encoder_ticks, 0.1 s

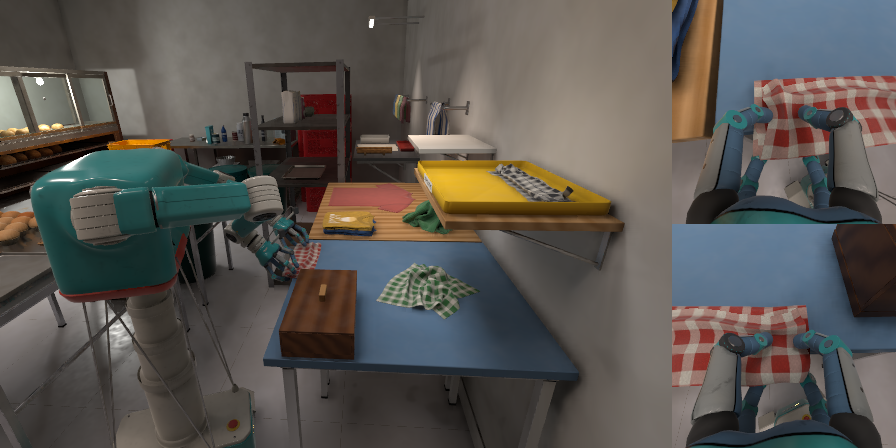R joints 94 6 -107 99 -129 94 99, 428 -20 11, 69 -29 -67, -71 -48 -52, 36, tips 0 -26 123, 23 0 123, 0 24 123, -25 0 123. L joints 42 54 -60 116 -152 49 9, 497 164 11, 62 -39 -68, 12 -81 58, 41, tips 0 30 124, 25 0 123, 0 -24 123, -30 0 124. Torso joints 405. Base. Camera 315 -994 567, 25 89 -38, 96 -27 -2
3118,2116,829,3170,581,3122,3170,36,0,-26,123,23,0,123,0,24,123,-25,0,123,2521,2667,1371,3372,321,2602,2146,41,0,30,124,25,0,123,0,-24,123,-30,0,124,405,0,0,2048

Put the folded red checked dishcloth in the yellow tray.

3117,2115,829,3169,581,3122,3171,26,0,-20,123,18,0,123,0,19,123,-20,0,123,2519,2667,1371,3373,319,2602,2147,30,0,24,124,19,0,123,0,-18,123,-24,0,124,405,0,0,2048
